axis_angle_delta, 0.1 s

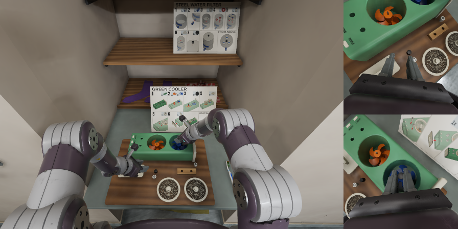R 556 -38 115, 35 46 -82, 80 -60 0, 18. L 410 142 92, 43 -41 -81, -70 -71 -1, 35. Base. Camera 25 0 816, 72 0 -69, 0 -100 0

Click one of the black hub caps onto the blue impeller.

right position: -0.4 -0.2 -0.1; gripper: 0.0
base: 0.0 0.0 0.0
